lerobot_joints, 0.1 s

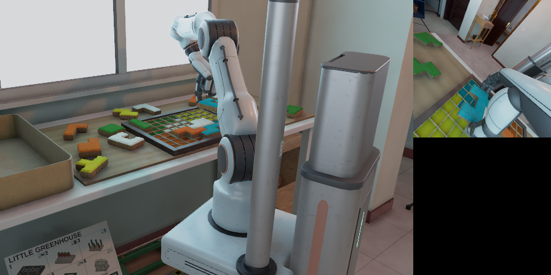R joints 42 40 60 -77 140 86, 427 -457 105, 1 0 -100, -100 7 -1, 98, tips 22 8 176, 34 127 178, 9 127 178, -15 61 80, -31 59 72. Torso joints 360. Base. Camera -340 865 570, 47 -80 -37, -85 -52 4
{"j1.pos": 41.7, "j2.pos": 39.6, "j3.pos": 59.9, "j4.pos": -76.9, "j5.pos": 140.4, "j6.pos": 86.1, "grip.pos": 72, "thumb_x.pos": 22.1, "thumb_y.pos": 7.5, "thumb_z.pos": 176.4, "index_x.pos": 34.0, "index_y.pos": 126.8, "index_z.pos": 177.8, "middle_x.pos": 9.2, "middle_y.pos": 126.9, "middle_z.pos": 177.7, "ring_x.pos": -14.7, "ring_y.pos": 60.9, "ring_z.pos": 79.6, "little_x.pos": -31.2, "little_y.pos": 59.3, "little_z.pos": 72.4, "t1.pos": 360.3, "forward.pos": 0.0, "left.pos": 0.0, "turn_left.pos": 0.0}

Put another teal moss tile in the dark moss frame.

{"j1.pos": 43.8, "j2.pos": 39.6, "j3.pos": 61.9, "j4.pos": -75.5, "j5.pos": 142.9, "j6.pos": 90.8, "grip.pos": 61, "thumb_x.pos": 22.5, "thumb_y.pos": 30.0, "thumb_z.pos": 175.4, "index_x.pos": 33.4, "index_y.pos": 115.5, "index_z.pos": 177.9, "middle_x.pos": 8.9, "middle_y.pos": 115.5, "middle_z.pos": 176.7, "ring_x.pos": -14.7, "ring_y.pos": 61.0, "ring_z.pos": 79.6, "little_x.pos": -30.2, "little_y.pos": 59.0, "little_z.pos": 73.2, "t1.pos": 360.4, "forward.pos": 0.0, "left.pos": 0.0, "turn_left.pos": 0.0}
